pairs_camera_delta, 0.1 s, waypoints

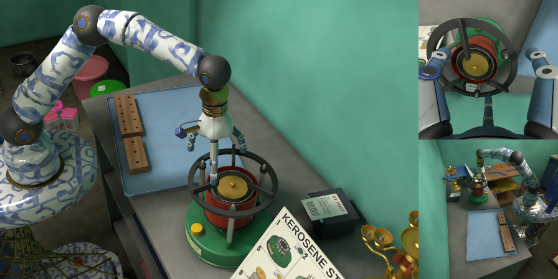R 17 47 1099, 2 77 64, 8 -64 76, 140, tips 0 -78 147, 68 39 147, -67 39 147. Base. Camera 1052, 4 -74 -68

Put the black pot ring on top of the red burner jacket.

position x=-49 y=-30 z=-14 rotation rx=+0.3 ry=-0.1 rz=-0.6 grip=+1 thumb thumb_x=+0 thumb_y=+0 thumb_z=+0 index index_x=+0 index_y=+1 index_z=+0 middle middle_x=+0 middle_y=+0 middle_z=+0 | base forward=+0 left=+1 turn_left=+0.0
